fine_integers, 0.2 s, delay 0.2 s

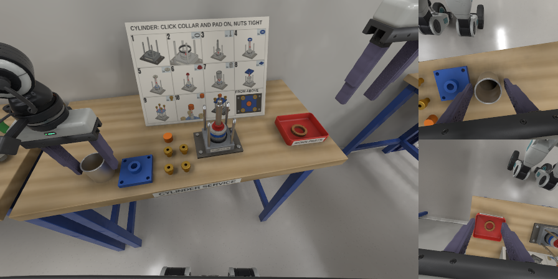R 463 -322 198, 0 0 -100, -19 98 0, 62. L 372 293 42, 0 0 -100, -19 98 0, 75. Base. Head 0 50. Camera 147 1 423, 64 1 -77, 1 -100 0
46301,-32230,19848,-3027,31265,-16,6216,37194,29289,4226,3051,-31258,10,7454,0,0,0,85,8780

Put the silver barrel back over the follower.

46295,-32233,19847,-3025,31265,-16,6216,37216,29295,4207,3059,-31279,21,3454,-6,1,4,79,8778
